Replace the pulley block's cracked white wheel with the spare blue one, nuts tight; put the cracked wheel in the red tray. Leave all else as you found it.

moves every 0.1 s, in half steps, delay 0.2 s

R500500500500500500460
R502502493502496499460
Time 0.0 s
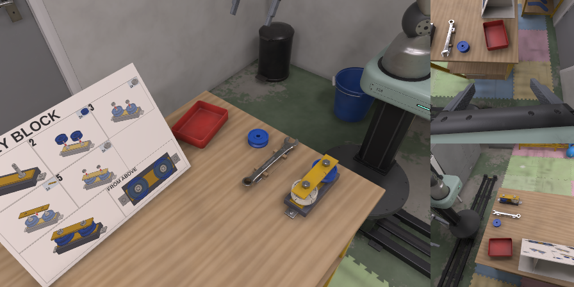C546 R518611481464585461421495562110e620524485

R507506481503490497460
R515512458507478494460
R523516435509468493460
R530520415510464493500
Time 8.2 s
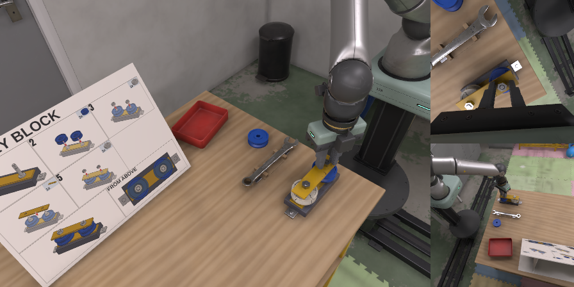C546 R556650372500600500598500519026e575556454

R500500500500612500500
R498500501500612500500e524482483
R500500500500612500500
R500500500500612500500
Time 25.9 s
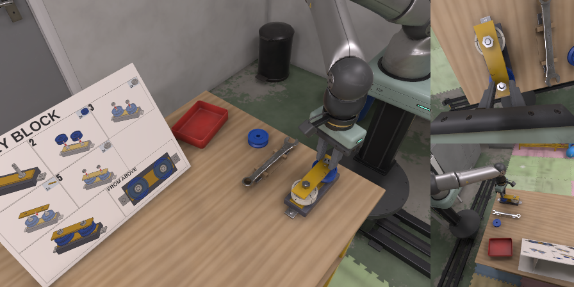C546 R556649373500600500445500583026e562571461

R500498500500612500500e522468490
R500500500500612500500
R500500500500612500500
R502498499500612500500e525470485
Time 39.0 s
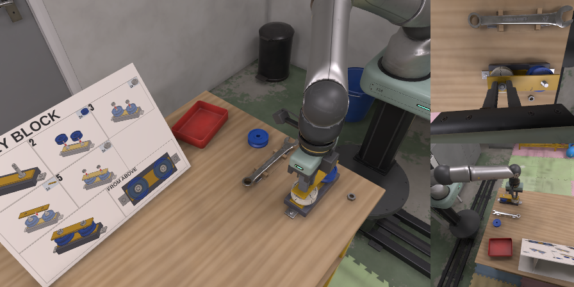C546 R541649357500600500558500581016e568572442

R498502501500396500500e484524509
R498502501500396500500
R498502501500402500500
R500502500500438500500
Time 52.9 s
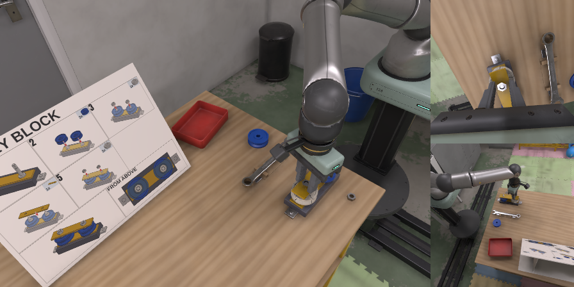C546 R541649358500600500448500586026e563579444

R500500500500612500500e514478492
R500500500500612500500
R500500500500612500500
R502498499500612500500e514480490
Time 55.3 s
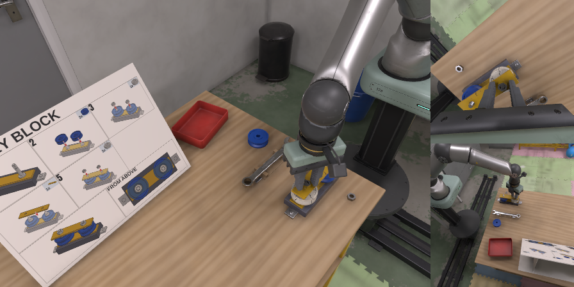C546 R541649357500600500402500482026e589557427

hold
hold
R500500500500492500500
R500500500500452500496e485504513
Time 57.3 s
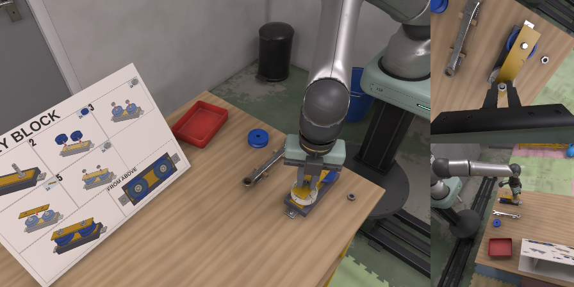C546 R541649357500600500599500489016e573566439

R501500502500386500500e480522512
R500500500500388500500
R500500500500388500500
R500500500500386500500e482526509
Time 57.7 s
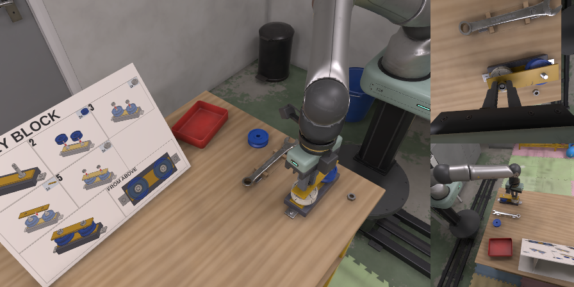C546 R541649357500600500572500569016e568571442

R500500500500386500500
R500500500500388500500
R500500500500396500500e487522506
R500500500500434500500
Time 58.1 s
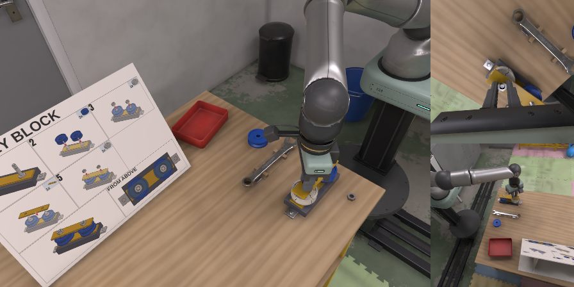C546 R541649357500600500494500600016e565576444

hold
hold
R500500500500500500500
hold
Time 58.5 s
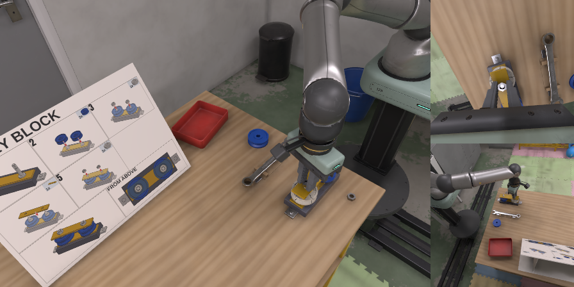C546 R541649357500600500446500584016e563579445

R500500500500500500510
hold
hold
hold
R500500500500508500500
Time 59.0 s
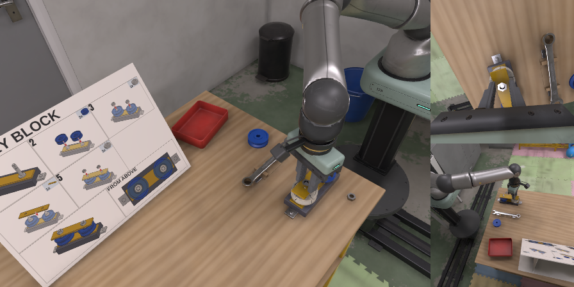C546 R541649357500600500446500584026e563579445

R500500500500548500500
R500500500500590500500
R500498500500608500500e513480494
R500500500500612500500
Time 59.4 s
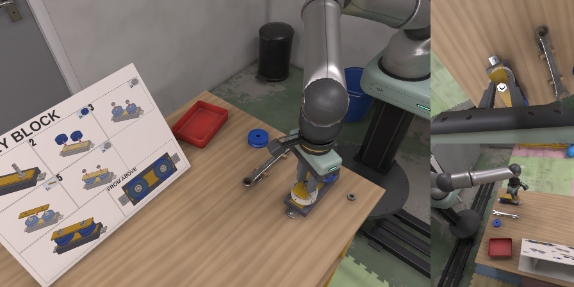C546 R541649357500600500469500595026e564578444

R500500500500614500500
R502500499500612500500e514480492
R500500500500612500500
R500500500500612500500
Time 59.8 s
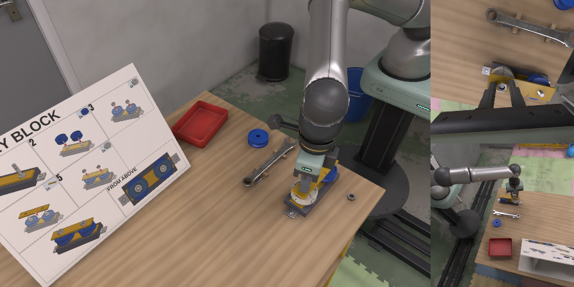C546 R541648357500600500552500585026e567573443

R500498500500614500500e516480489
R500500500500612500500
R500500500500612500500
R500498500500612500500
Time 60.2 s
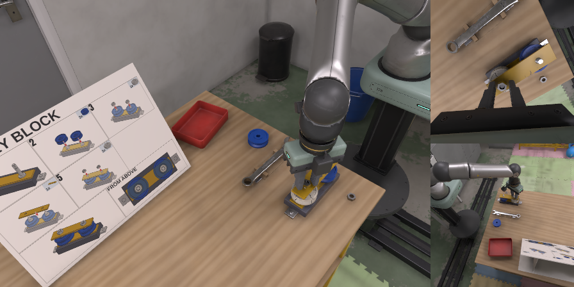C546 R541649357500600500599500515026e571569441

R500500500500612500500e518486489
R500500500500612500500
R500500500499612498500
R500498500500612500500
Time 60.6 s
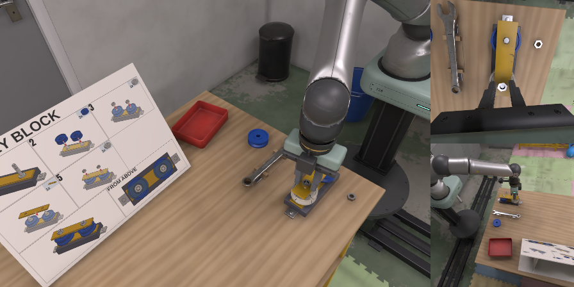C546 R541649357500600500576500434026e575564437

R500500500500612500500e519486486
R502500499500612500500
R499500502500612500500
R500500500500612500500
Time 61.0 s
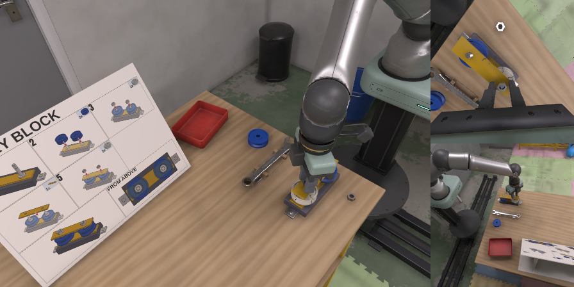C546 R541649358500600500499500400026e580561434

R500500500500612500500e520492484
R500500500500612500500
R500500500500612500500
R500500500500604500500
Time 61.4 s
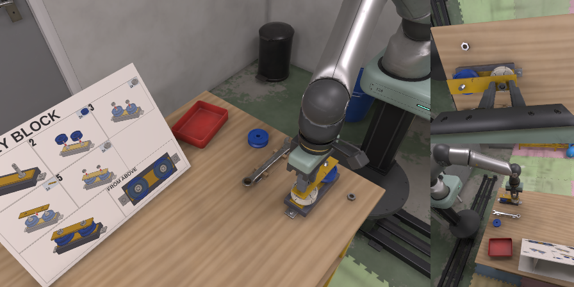C546 R541649358500600500423500436026e585558430

R500500500501568502500
R500500500501528502487e502498499
R500500500500508500500
hold
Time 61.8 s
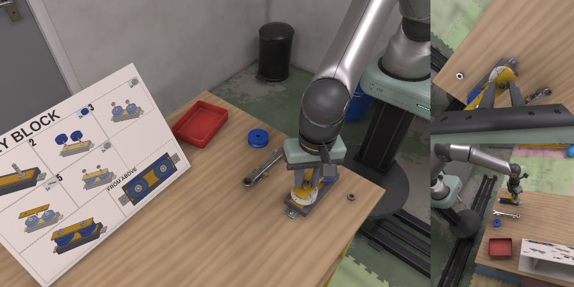C546 R541649358500600500400500494026e590557426

R500500500
R500500500500490500500
R500500500500450500496
R500500500500410500500
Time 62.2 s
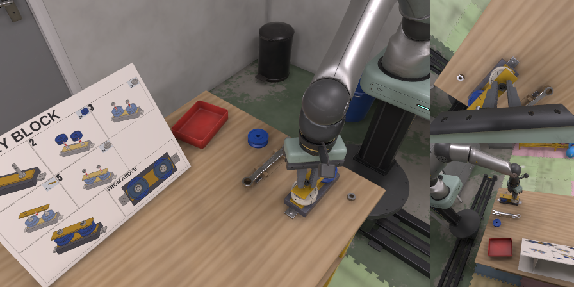C546 R541649357500600500400500495017e589557427

R500500500500392500500
R500500500500388500500e474510520
R500500500500386500500
R500500500500386500500
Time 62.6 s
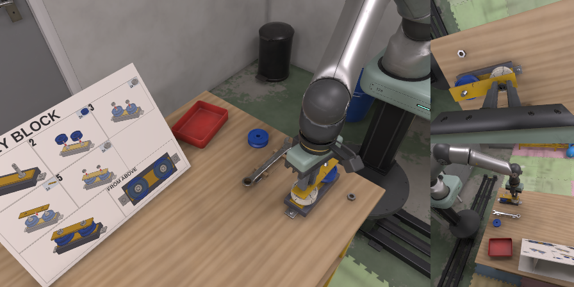C546 R541648357500600500426500433016e586558429

R500500500500388500500
R500500500500388500500e474516518
R500500500500386500500
R500500500500386500500
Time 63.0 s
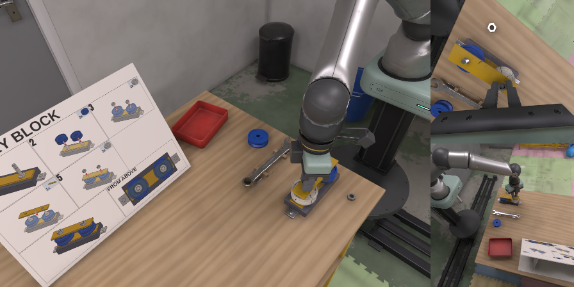C546 R541648357500600500504500400016e581560433

R500500500500388500500
R500500500500388500500e475520515
R500500500500388500500
R500500500500388500500
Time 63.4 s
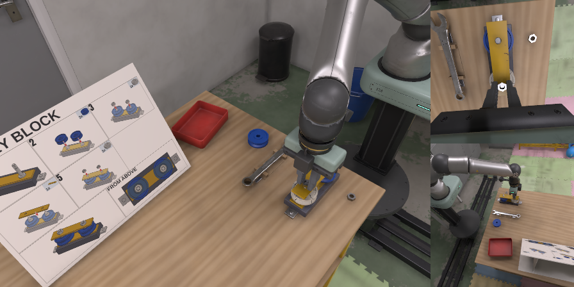C546 R541648357500600500579500438016e576563437

R500500500500388500500
R500500500500386500500e479522514
R500500500500386500500
R500500500500388500500
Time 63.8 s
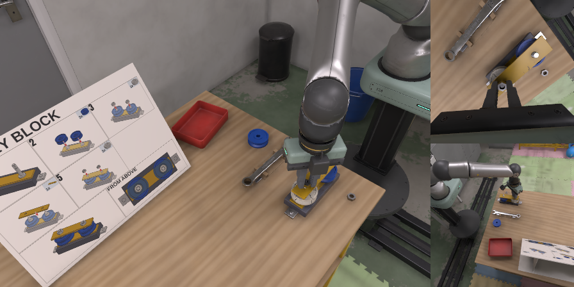C546 R541648357500600500598500521016e572568440

R500500500500388500500e482524511
R500500500500386500500
R500500500500388500500
R500500500500388500500e484524509
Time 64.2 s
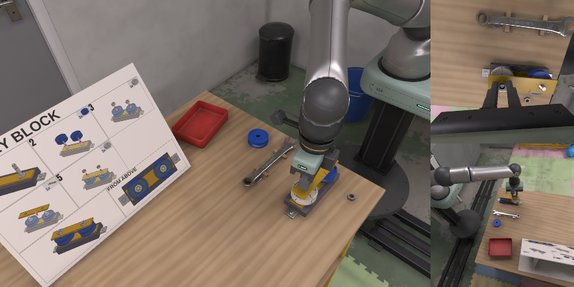C546 R541648357500600500547500588016e567573442

R500500500500388500500
R500498500500394500500
R500496500500432500500
R500494500500472500500
